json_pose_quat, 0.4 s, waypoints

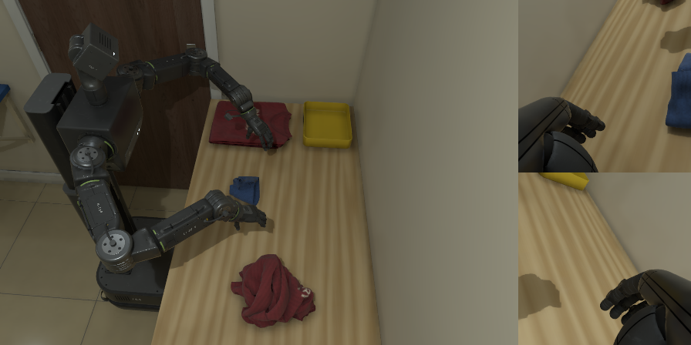R 555 -247 162, 0 0 -100, 86 50 0, 61, tips 13 2 104, 18 76 105, 4 76 105, -11 77 102, -23 78 91. L 549 165 124, 0 0 -100, -81 58 0, 81, tips 13 11 103, 17 -87 105, 3 -89 105, -11 -90 102, -23 -88 85. Base. Camera 641 -968 1265, -5 65 -76, 100 8 1
{"right": {"position": [0.555, -0.247, 0.162], "rotation": [0.002, 0.498, 0.867, 0.001], "gripper": 0.061, "thumb": [0.013, 0.002, 0.104], "index": [0.018, 0.076, 0.105], "middle": [0.004, 0.076, 0.105], "ring": [-0.011, 0.077, 0.102], "little": [-0.023, 0.078, 0.091]}, "left": {"position": [0.549, 0.165, 0.124], "rotation": [0.002, -0.458, 0.889, 0.000], "gripper": 0.081, "thumb": [0.013, 0.011, 0.103], "index": [0.017, -0.087, 0.105], "middle": [0.003, -0.089, 0.105], "ring": [-0.011, -0.090, 0.102], "little": [-0.023, -0.088, 0.085]}, "base": [0.000, 0.000, 0.000]}

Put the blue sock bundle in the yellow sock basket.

{"right": {"thumb": [0.013, 0.003, 0.104], "ring": [-0.011, 0.076, 0.102]}, "left": {"position": [0.529, 0.092, 0.113], "rotation": [0.000, -0.225, 0.974, 0.001], "index": [0.017, -0.089, 0.105], "middle": [0.003, -0.090, 0.105], "ring": [-0.010, -0.090, 0.102]}}
